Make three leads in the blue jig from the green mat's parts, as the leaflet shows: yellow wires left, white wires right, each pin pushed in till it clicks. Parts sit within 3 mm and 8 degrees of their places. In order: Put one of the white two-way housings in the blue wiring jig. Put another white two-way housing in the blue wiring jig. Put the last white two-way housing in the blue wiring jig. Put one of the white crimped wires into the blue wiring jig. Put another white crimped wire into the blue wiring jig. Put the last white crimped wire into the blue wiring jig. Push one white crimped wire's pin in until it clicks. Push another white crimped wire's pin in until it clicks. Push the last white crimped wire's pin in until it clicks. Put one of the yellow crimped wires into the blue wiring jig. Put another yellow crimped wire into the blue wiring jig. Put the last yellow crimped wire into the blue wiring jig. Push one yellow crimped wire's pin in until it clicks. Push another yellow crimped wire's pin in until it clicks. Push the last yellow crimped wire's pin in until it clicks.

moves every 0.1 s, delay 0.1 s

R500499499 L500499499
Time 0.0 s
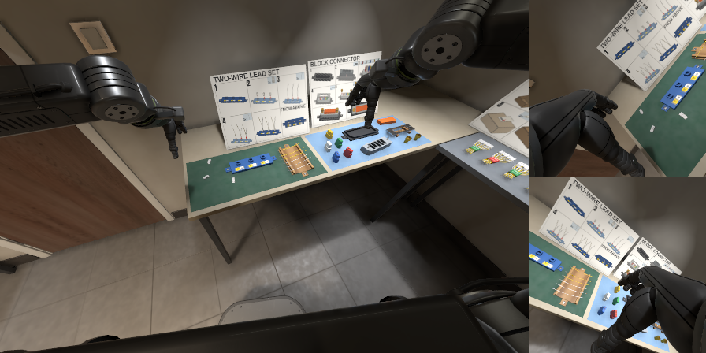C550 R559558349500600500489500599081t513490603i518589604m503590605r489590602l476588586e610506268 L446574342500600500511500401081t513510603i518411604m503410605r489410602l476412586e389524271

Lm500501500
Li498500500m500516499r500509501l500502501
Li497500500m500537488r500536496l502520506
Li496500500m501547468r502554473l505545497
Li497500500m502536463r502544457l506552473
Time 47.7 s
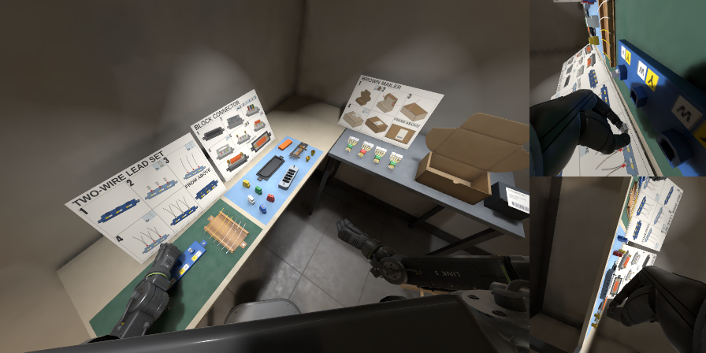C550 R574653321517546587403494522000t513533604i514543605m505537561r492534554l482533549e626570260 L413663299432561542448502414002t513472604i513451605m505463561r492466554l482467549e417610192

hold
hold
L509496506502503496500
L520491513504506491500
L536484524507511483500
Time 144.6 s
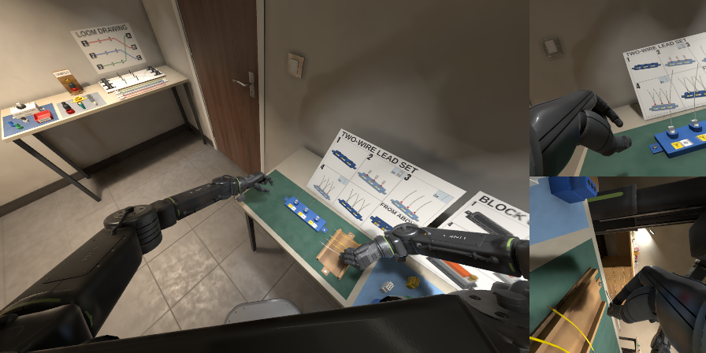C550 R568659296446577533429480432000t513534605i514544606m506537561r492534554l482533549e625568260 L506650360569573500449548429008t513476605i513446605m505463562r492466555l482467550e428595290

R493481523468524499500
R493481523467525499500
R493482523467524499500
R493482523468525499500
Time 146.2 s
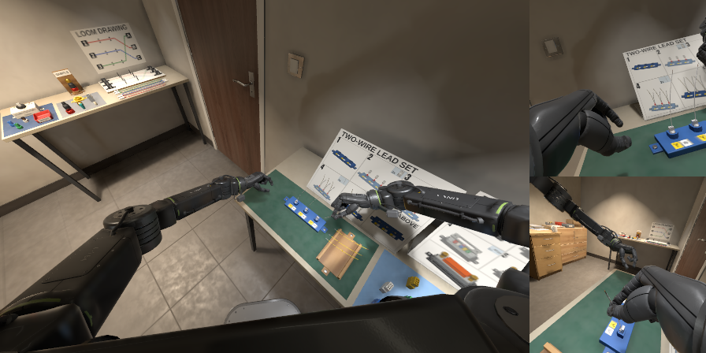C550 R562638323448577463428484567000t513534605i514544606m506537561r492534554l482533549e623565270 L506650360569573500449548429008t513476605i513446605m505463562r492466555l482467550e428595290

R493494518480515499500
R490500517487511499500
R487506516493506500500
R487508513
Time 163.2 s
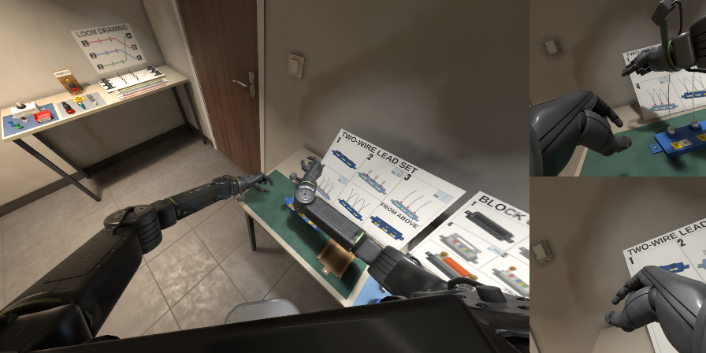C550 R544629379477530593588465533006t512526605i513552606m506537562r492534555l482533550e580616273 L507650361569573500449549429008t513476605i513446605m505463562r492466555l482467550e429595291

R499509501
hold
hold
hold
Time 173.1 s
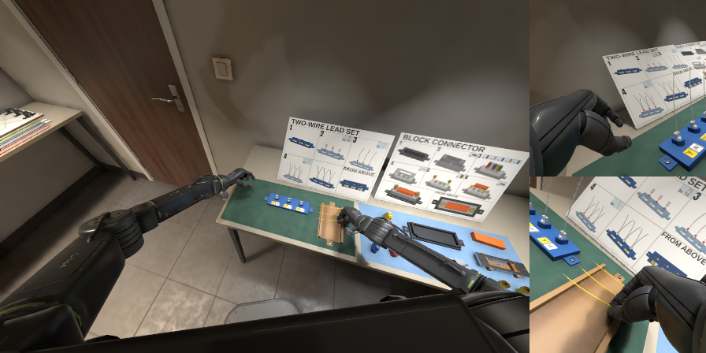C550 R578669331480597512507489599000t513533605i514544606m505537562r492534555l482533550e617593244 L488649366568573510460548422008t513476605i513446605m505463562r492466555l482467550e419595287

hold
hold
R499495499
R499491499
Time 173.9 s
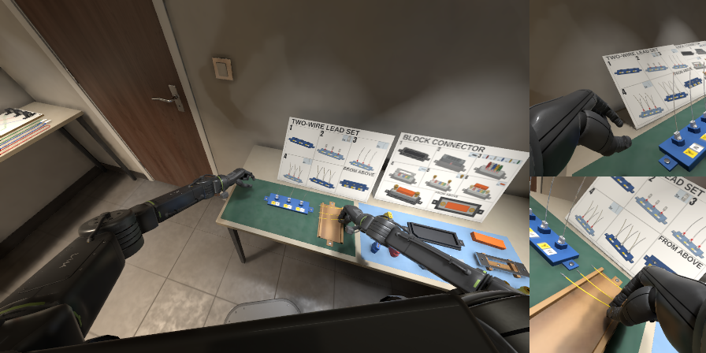C550 R578665331480597512507489599000t513532605i514542605m505537561r492534555l482533549e619591244 L488649366568573510460548422008t513476605i513446605m505463562r492466555l482467550e419595287

hold
hold
hold
R494494500502496497500
R488488502504491493500
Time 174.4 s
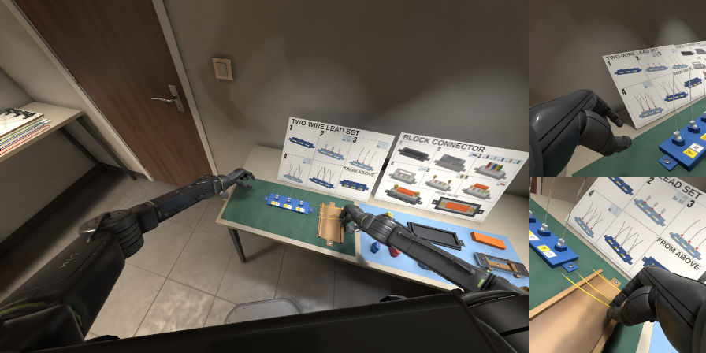C550 R578664331480597512506489599000t513532605i514542605m505537561r492534555l482533549e619590244 L488649366568573510460548422008t513476605i513446605m505463562r492466555l482467550e419595287

R479480504507484487500
R472475505510478483500
R466472507512475480500
R462472508513473479500
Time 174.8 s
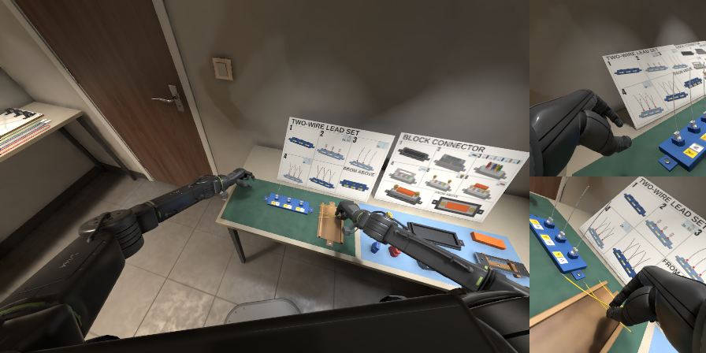C550 R571657333493598518485481597000t513532605i514542605m505537561r492534555l482533549e619589246 L488649366568573510460548422008t513476605i513446605m505463562r492466555l482467550e419595287

R460474509514473478500
R458476510514473477500
R457478511515474477500
R456480512516474477500
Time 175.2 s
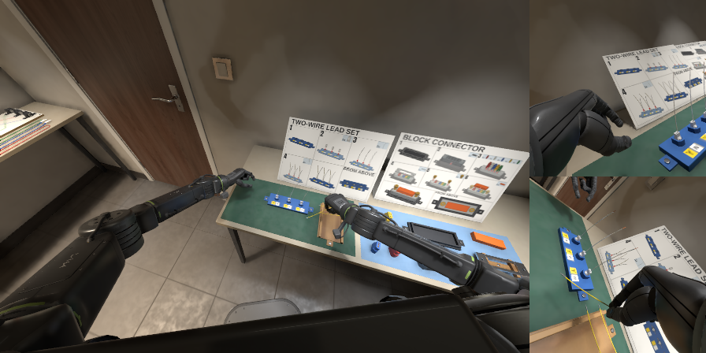C550 R559650337509594532453475585000t513532605i514542605m505537561r492534555l482533549e618591252 L488649366568573510460548422008t513476605i513446605m505463562r492466555l482467550e419595287

R455482513517475477500
R454484513518475478500
R453485514518476477500
R453487513519477477500e478517526
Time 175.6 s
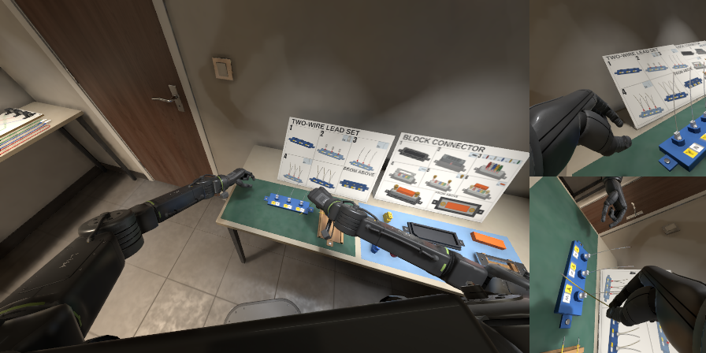C550 R548645341519584550430476567000t513532605i514542605m505537561r492534554l482533549e614596257 L488649366568573510460548422008t513476605i513446605m505463562r492466555l482467550e419595287

R452489513520478477500
R452490513521479477500
R451491512522479477500
R451492511522480477500
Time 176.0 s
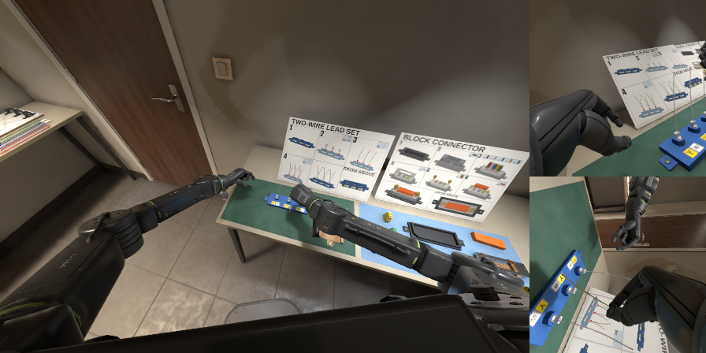C550 R532641347524563574410486541000t513532605i514542605m505537561r492534554l482533549e605603266 L488649366568573510460548422008t513476605i513446605m505463562r492466555l482467550e419595287

R450493509523481477500
R451495508523482478500
R455497507522484480500
R462498508520486482500
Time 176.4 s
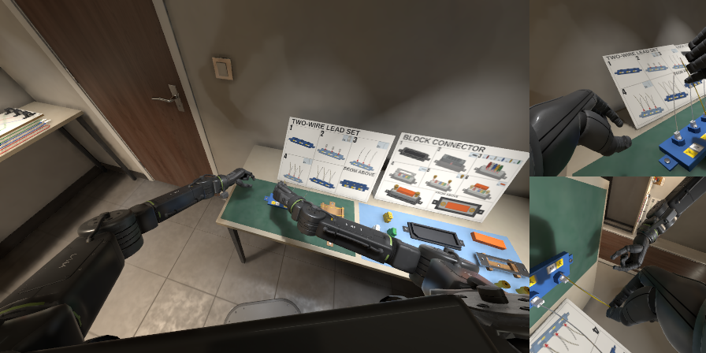C550 R518638351521541589403500523000t513532605i514542605m505537561r492534554l482533549e598607270 L488649366568573510460548422008t513476605i513446605m505463562r492466555l482467550e419595287

R476501512515490487500
R490504517
R501505519
R506505518
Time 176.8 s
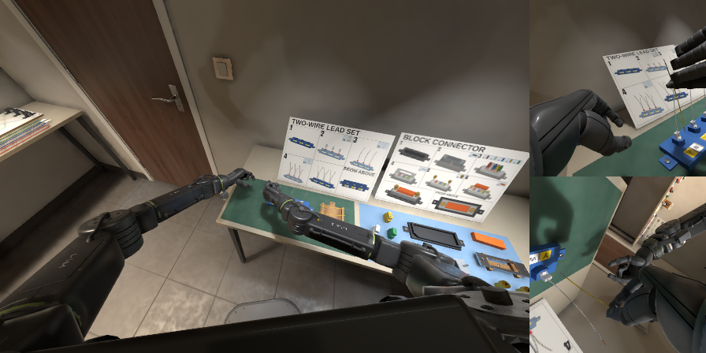C550 R511639355516524596402511514000t513532605i514542605m505537561r492534554l482533549e591610274 L488649366568573510460548422008t513476605i513446605m505463562r492466555l482467550e419595287

hold
hold
R501500501
hold
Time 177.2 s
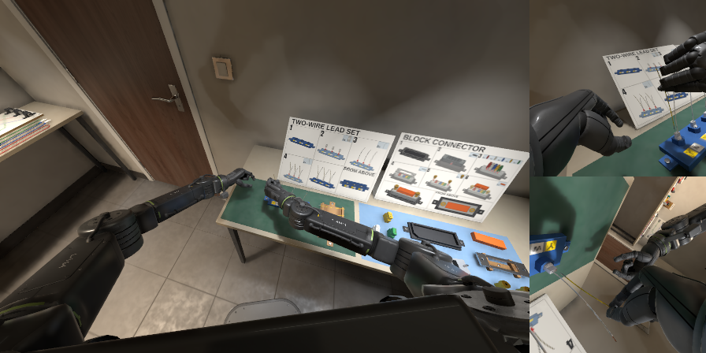C550 R512640359516523596402511513000t513532605i514542605m505537561r492534554l482533549e590609275 L488649366568573510460548422008t513476605i513446605m505463562r492466555l482467550e419594286

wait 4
R501499499
hold
hold
hold
R500501499501503499500
R499502499501507499500
R499502499501510499500e486509499
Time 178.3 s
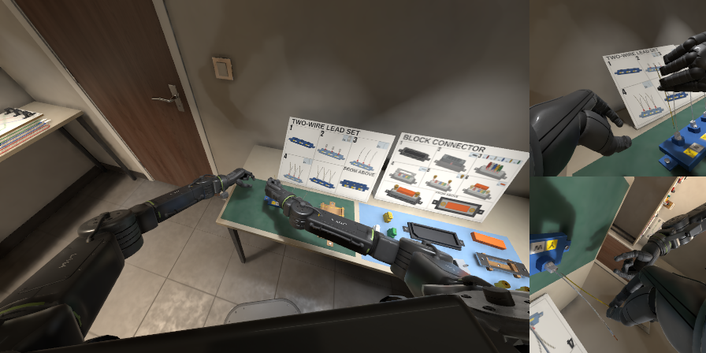C550 R513640359517523596402511514000t513532605i514542605m505537561r492534554l482533549e589610275 L488649366568573510460548422008t513476605i513446605m505463562r492466555l482467550e419595286

R498502498501511499500
R499502498501510499500
R499501498501508499500
hold
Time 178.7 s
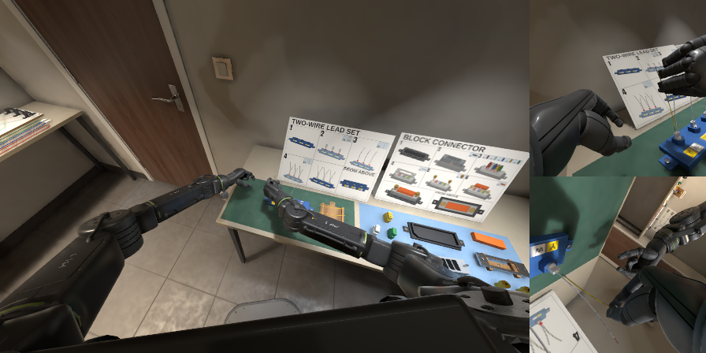C550 R513641359527522594404512525000t513532605i514542605m505537561r492534554l482533549e585613274 L488649366568573510460548422008t513476605i513446605m505463562r492466555l482467550e419595286

hold
R500500499
hold
hold
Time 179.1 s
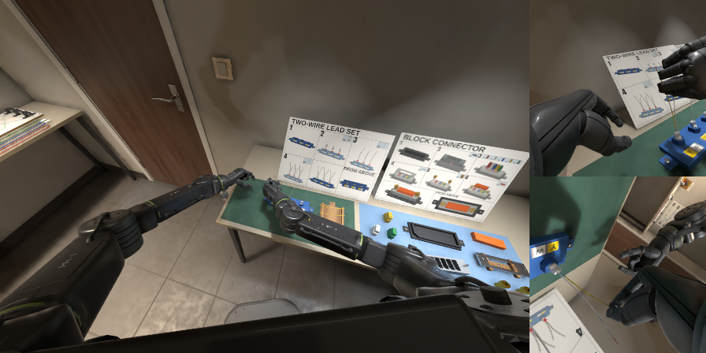C550 R513641359530521593405512528000t513532605i514542605m505537561r492534554l482533549e584613274 L488649366568573510460548422008t513476605i513446605m505463562r492466555l482467550e419594286

hold
R500500499500500501500
R500501498
R500503498
R500504499
R500505499
R500505499
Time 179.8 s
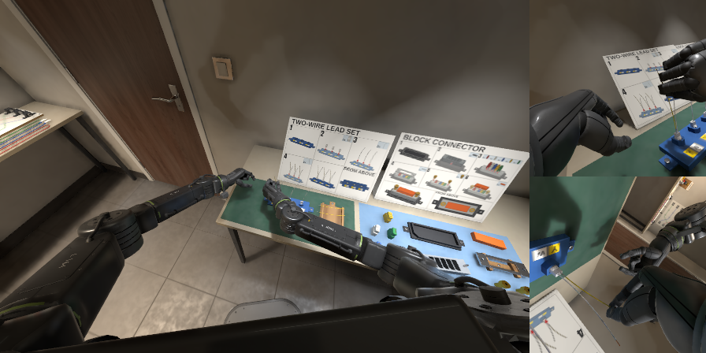C550 R513642359530522593405512528000t513532605i514542605m505537561r492534554l482533549e584614273 L488649366568573510460548422008t513476605i513446605m505463562r492466555l482467550e419594287

R500505499
R500505499
hold
hold
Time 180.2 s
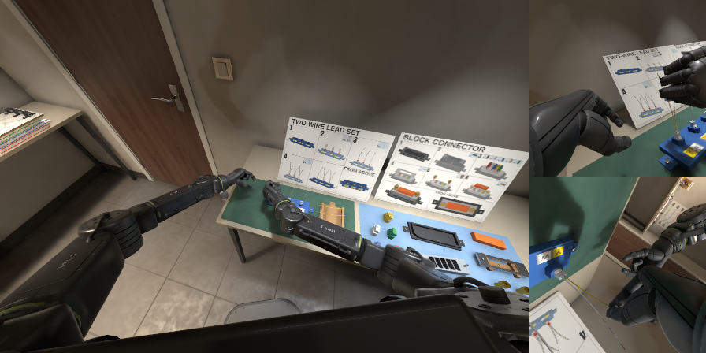C550 R513644359530522593405512528000t513532605i514542605m505537561r492534554l482533549e583614273 L488649366568573510460548422008t513476605i513446605m505463562r492466555l482467550e419594286

hold
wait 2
Rt500501500
Rt500499500
Rt500499500i500502501
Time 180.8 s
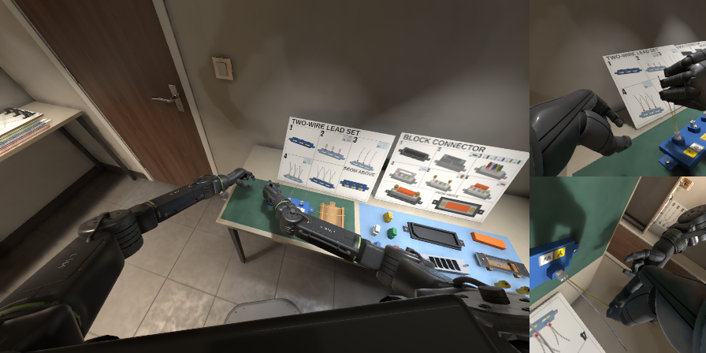C550 R513644359530522593405512528000t512531605i514542605m505537561r492534554l482533549e583615273 L488649366568573510460548422008t513476605i513446605m505463562r492466555l482467550e419595287

Rt500498500i499503501
Ri499504501
Rt500495500i499507501
Rt500498499i499507500m500500501r500500501
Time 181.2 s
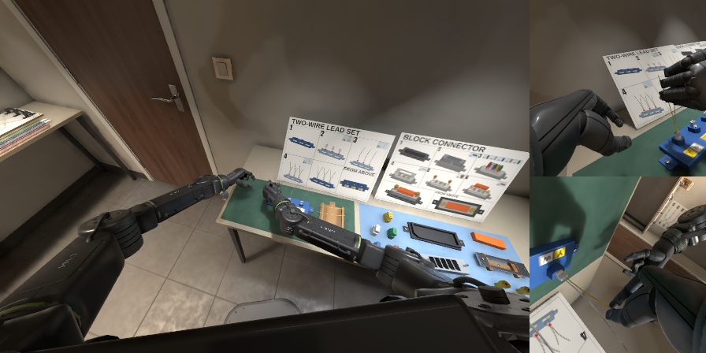C550 R513644359530522593405512528000t512529605i514544606m505537561r492534554l482533549e583614273 L488649366568573510460548422008t513476605i513446605m505463562r492466555l482467550e419595286

Rt500500499i499506500l500500501
Rt500503500i499504500
Rt500502500i499503499
Ri500503499
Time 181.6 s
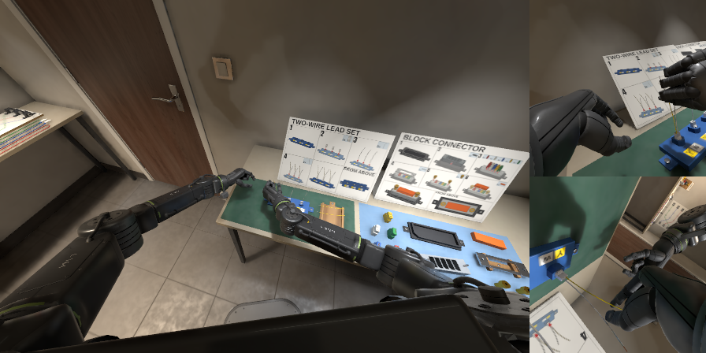C550 R513644359530522593405512528000t512528605i514546606m505537562r492534555l482533550e583614273 L488649366568573510460548422008t513476605i513446605m505463562r492466555l482467550e419595287

hold
hold
hold
hold
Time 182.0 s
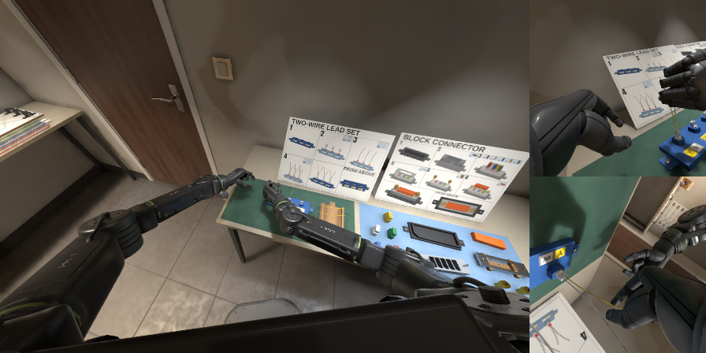C550 R513644359530522593405512528001t512529605i514548605m505537562r492534555l482533550e583614273 L488649366568573510460548422008t513476605i513446605m505463562r492466555l482467550e419595287

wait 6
R499499497
R497496487
R496492476499501502500
R507483473495506509500
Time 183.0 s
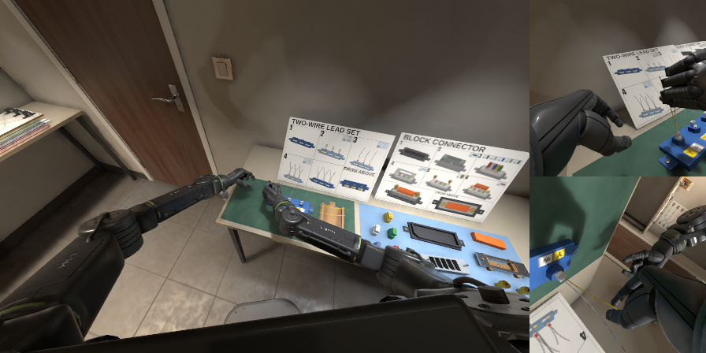C550 R512644357530522593405512528001t512529605i514549605m505537562r492534555l482533550e583615272 L488649366568573510460548422008t513476605i513446605m505463562r492466555l482467550e419594286

R522475476491513517500
R536468483487518524500e526492486
R545466487485521528500e529488487
R549467490484522530500
